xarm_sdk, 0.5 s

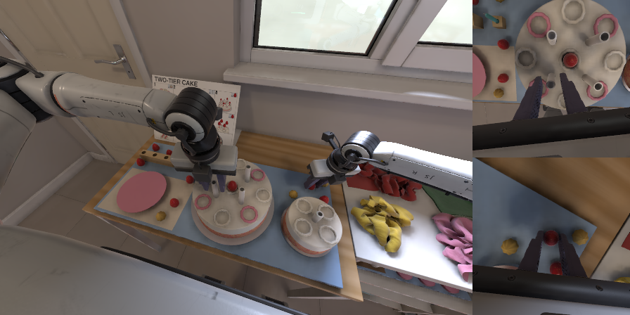R 529 -176 38, 20 7 -98, 34 -94 0, 30. L 358 141 165, 14 3 -99, 17 -99 0, 35. Base. Camera 146 20 554, 64 17 -75, 26 -97 0
right.set_servo_cartesian([529.0, -175.5, 37.7, 179.9, -12.1, 19.6])
right.set_gripper_position(201)
left.set_servo_cartesian([357.6, 141.2, 165.1, -179.8, -7.9, 9.6])
left.set_gripper_position(233)
base.move(0.0, 0.0, 0.0)

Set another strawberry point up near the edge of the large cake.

right.set_servo_cartesian([528.9, -175.5, 52.0, 179.9, -12.1, 19.6])
right.set_gripper_position(176)
left.set_servo_cartesian([357.5, 141.1, 184.1, -179.9, -7.9, 9.5])
left.set_gripper_position(236)
base.move(0.1, 0.0, 0.0)
